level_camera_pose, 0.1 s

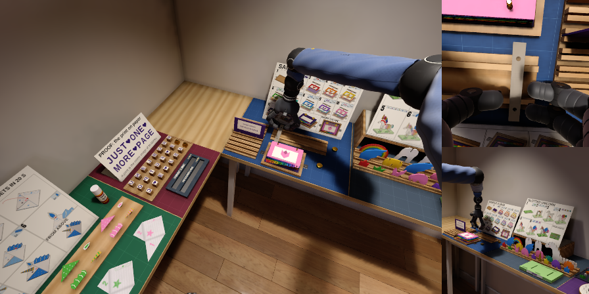R 305 756 789, 0 100 -1, -91 1 41, 27, tips 0 -25 158, 15 24 160, -15 24 160. Base. Camera 1593, 0 75 66, 100 0 0
R576689447500600499409501541027t500500500i500500500m500500500 B500500500

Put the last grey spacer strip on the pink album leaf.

R576691447500600499409501541026t500501500
